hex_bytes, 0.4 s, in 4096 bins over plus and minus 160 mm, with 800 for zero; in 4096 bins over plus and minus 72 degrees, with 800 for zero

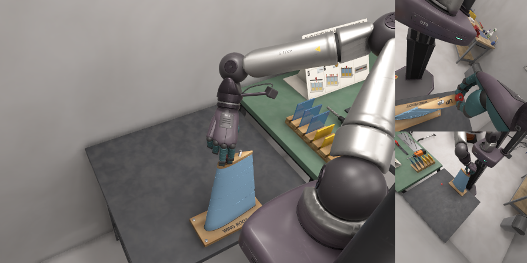R 107 672 578, 0 100 0, -17 0 -98, 11, tips 10 33 123, 24 57 125, 6 61 126, -10 43 56, -22 41 51. Base. Camera 1041, 3 71 71, 100 -4 0

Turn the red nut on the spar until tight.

81580680D7F88027ECFE682180380B800800800800800800800800800800800800800800800
